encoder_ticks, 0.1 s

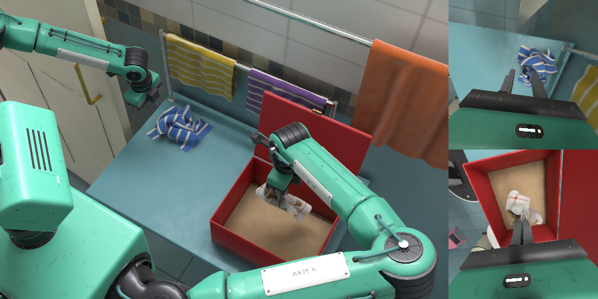R joints 109 51 -118 115 -85 73 -31, 524 -252 236, 1 1 -100, 100 2 1, 2. L joints 103 42 -123 101 90 -61 -33, 607 242 158, 9 0 -100, 100 0 9, 36. Torso joints 690. Base. Camera -87 -480 1328, 48 31 -82, 53 -85 -1
3290,2631,710,3357,1085,2882,1696,2,3218,2520,643,3192,3077,1352,1674,36,690,0,0,2048

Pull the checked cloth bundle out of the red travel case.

3314,2639,726,3374,1109,2910,1697,5,3219,2521,643,3193,3077,1352,1674,36,690,0,0,2048
